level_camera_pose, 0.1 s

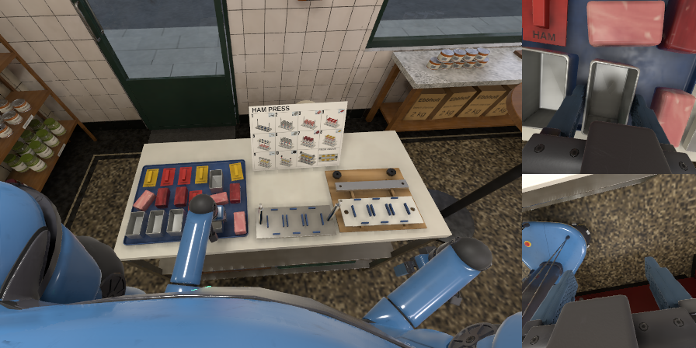R 490 762 127, 0 100 0, 100 0 5, 94. L -181 838 332, -1 98 21, 100 0 7, 65. Base. Camera 1744, 0 84 55, 100 0 0
R623691282500600500600500505094 L455710333499598521600500507065 B500500500

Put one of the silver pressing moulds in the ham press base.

L455710333499598521600500507045
